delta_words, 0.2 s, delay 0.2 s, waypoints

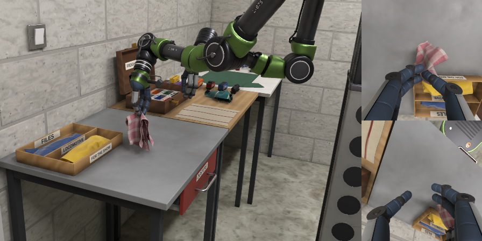R 40 386 1469, -17 98 6, 31 11 -94, 40, tips 0 -29 146, 12 28 147, -12 28 147. L -124 424 1307, 1 100 2, -43 2 -90, 0, tips 0 8 145, 12 -4 146, -12 -4 147. Base. Camera 1381, 2 33 94, 100 -5 0

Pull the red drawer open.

R up 5 tipaway 0t500500500i500500500m500500500 L up 6 tipnear 1 open 1t500482491i500513494m500514493 B500500500
